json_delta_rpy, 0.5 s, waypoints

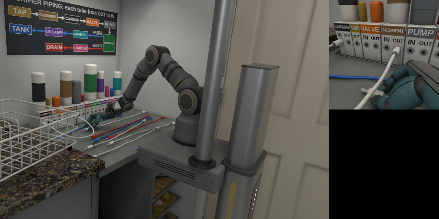R 568 57 10, 0 71 -71, 100 0 0, 1, tips 15 30 103, 13 50 104, 5 36 55. Base. Camera -323 880 447, 49 -84 -26, -85 -52 9

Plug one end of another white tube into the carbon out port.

{"arm": {"position": {"x": 2.0, "y": -35.0, "z": 33.6}, "rotation": {"roll": 1.4, "pitch": -2.5, "yaw": -3.4}, "grip": 0.00, "thumb": {"thumb_x": -0.3, "thumb_y": 11.2, "thumb_z": -3.9}, "index": {"index_x": 2.1, "index_y": -11.0, "index_z": -4.0}, "middle": {"middle_x": 0.0, "middle_y": 1.5, "middle_z": -2.6}}, "base": {"forward": 0.1, "left": -0.1, "turn_left": 0.0}}
